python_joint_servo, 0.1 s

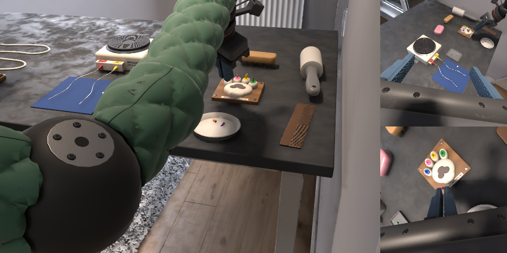R joints 71 9 -73 68 -117 70 39, 959 154 73, 30 32 -90, 31 -92 -23, 5. L joints 38 100 -44 139 48 -37 -130, 605 438 270, 81 -16 -56, -25 -97 -8, 110. Torso joints 599. Camera 569 -604 444, 32 80 -51, 92 -39 -4
right.servo_j([1.236, 0.162, -1.266, 1.189, -2.037, 1.217, 0.685])
right.gripper.move(0.005)
left.servo_j([0.671, 1.753, -0.767, 2.421, 0.835, -0.647, -2.260])
left.gripper.move(0.110)
torso.move(0.599)

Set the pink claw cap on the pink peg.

right.servo_j([1.245, 0.146, -1.280, 1.135, -1.995, 1.122, 0.353])
right.gripper.move(0.007)
